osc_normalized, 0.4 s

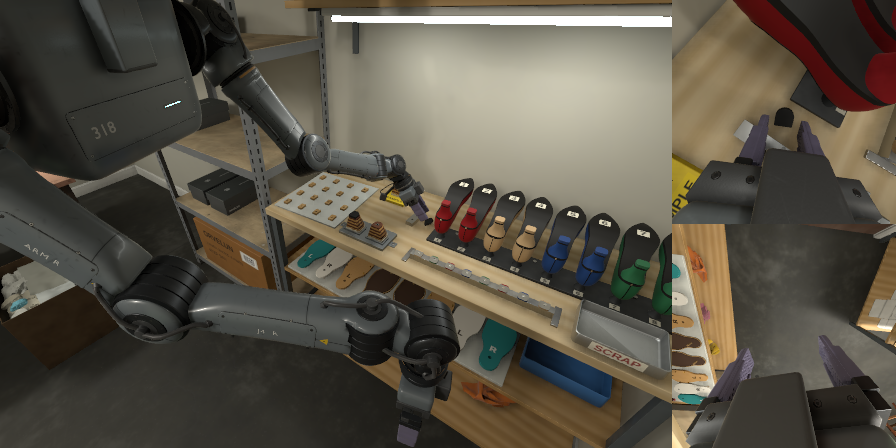R 584 -90 115, 0 0 -100, 0 -100 0, 94. L 500 616 43, 58 2 -81, 8 -100 3, 42. Base. Camera 577 -374 699, -32 75 -59, 93 36 -4

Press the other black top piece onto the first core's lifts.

[0.000, 0.000, 0.000, 0.000, 0.000, 0.000, -1.00, 0.104, -0.001, -0.132, 0.003, 0.037, -0.002, 0.10, 0.000, 0.000, 0.000]
